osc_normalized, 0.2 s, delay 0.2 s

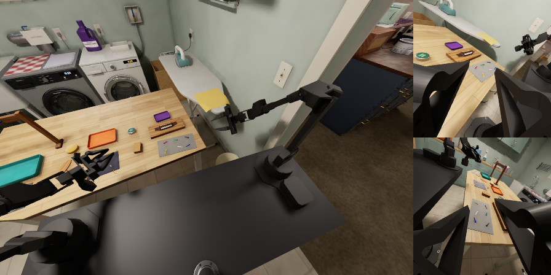R 325 -220 188, 10 98 -16, 78 2 62, 40. L 301 270 200, 59 -79 -20, -78 -61 12, 40. Camera -135 -24 701, 60 -20 -78, -32 -95 0

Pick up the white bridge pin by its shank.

[0.030, 0.167, -0.079, -0.192, -0.527, 0.100, 0.27, 0.112, -0.126, -0.016, 0.265, -0.247, -0.162, 0.24]
